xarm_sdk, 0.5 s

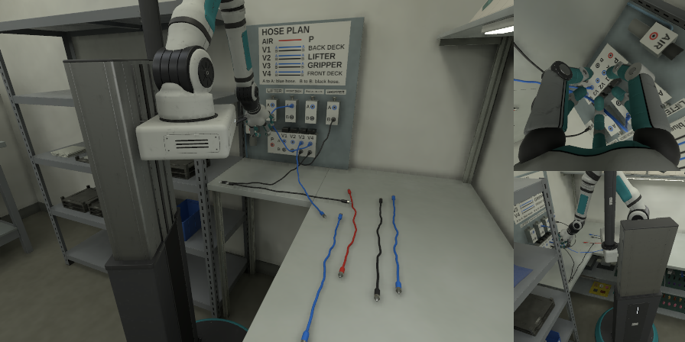R 261 518 238, 24 66 -71, 57 50 65, 45, tips 0 -30 147, 29 -9 147, 18 24 147, -18 25 147, -29 -9 147. Base. Camera 224 -713 530, 1 93 -37, 100 -2 -2
arm.set_servo_cartesian([261.1, 518.4, 238.0, 137.4, -14.5, 144.6])
arm.set_gripper_position(240)
arm.move_thumb(0.0, -30.3, 146.5)
arm.move_index(29.4, -9.5, 147.0)
arm.move_middle(17.6, 24.4, 146.8)
arm.move_ring(-18.2, 24.6, 146.5)
arm.move_little(-29.1, -9.5, 146.9)
base.move(0.0, 0.0, 0.0)

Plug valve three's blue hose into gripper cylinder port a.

arm.set_servo_cartesian([312.0, 438.8, 259.0, 149.9, 0.6, 152.6])
arm.set_gripper_position(242)
arm.move_index(29.5, -9.5, 147.0)
arm.move_middle(17.6, 24.7, 147.1)
arm.move_ring(-17.7, 25.6, 146.5)
arm.move_little(-29.7, -8.7, 146.7)
base.move(-0.1, -0.1, 0.0)
